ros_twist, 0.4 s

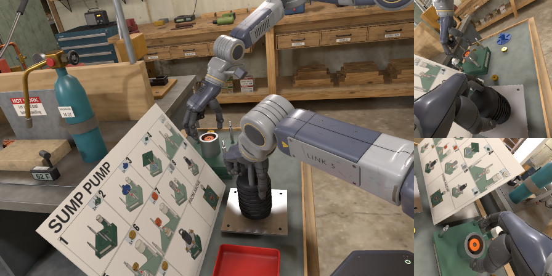R 596 -123 139, -1 0 -100, 84 54 -1, 69, tips 15 5 124, 24 88 125, 6 88 125, -10 40 66, -21 39 60. L 464 108 120, 0 -1 -100, -45 89 0, 63, tips 15 -8 125, 24 -87 126, 6 -86 125, -10 -43 56, -22 -42 51. Base. Camera 441 638 546, 18 -85 -49, -98 -12 -15

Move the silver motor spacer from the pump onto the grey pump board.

right_twist: {linear: {x: -0.001, y: -0.001, z: 0.000}, angular: {x: 0.00, y: 0.00, z: 0.00}}
right_gripper: {position: 0.069}
right_thumb: {thumb_x: 0.000, thumb_y: 0.000, thumb_z: 0.000}
right_index: {index_x: 0.000, index_y: 0.000, index_z: 0.000}
right_middle: {middle_x: 0.000, middle_y: 0.000, middle_z: 0.000}
right_ring: {ring_x: 0.000, ring_y: 0.000, ring_z: 0.000}
right_little: {little_x: 0.000, little_y: 0.000, little_z: 0.000}
left_twist: {linear: {x: -0.002, y: 0.000, z: -0.012}, angular: {x: 0.00, y: 0.00, z: 0.00}}
left_gripper: {position: 0.048}
left_thumb: {thumb_x: 0.000, thumb_y: 0.000, thumb_z: 0.000}
left_index: {index_x: 0.000, index_y: 0.000, index_z: 0.000}
left_middle: {middle_x: 0.000, middle_y: 0.000, middle_z: 0.000}
left_ring: {ring_x: 0.000, ring_y: 0.000, ring_z: 0.000}
left_little: {little_x: 0.000, little_y: 0.000, little_z: 0.000}
cmd_vel: {linear: {x: 0.000, y: 0.000}, angular: {z: 0.000}}
